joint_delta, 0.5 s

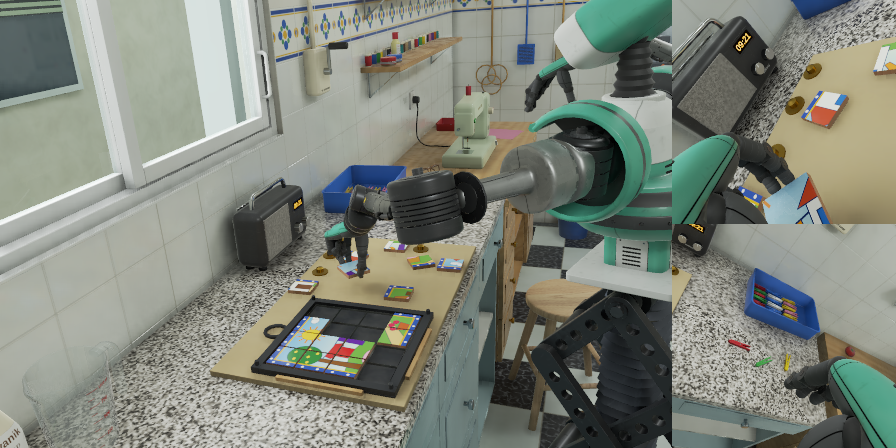R joints 93 99 -45 144 -80 91 -134, 296 -280 332, 0 0 -100, 100 0 0, 96, tips 15 -12 123, 21 106 124, 4 106 125, -13 107 122, -28 104 102. L joints 98 76 -111 115 61 -37 35, 494 262 71, 8 -3 -100, -94 33 -8, 51, tips 15 -13 124, 24 -79 126, 7 -79 125, -10 -42 58, -22 -41 53. Torso joints 318. Base. Camera -341 1153 638, 66 -67 -36, -73 -68 -8

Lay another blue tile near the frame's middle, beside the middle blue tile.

R501498502498501503500500 L463730513630300394757485t501492499i500503500m500504499r500500500l501500500 T499 B500500500
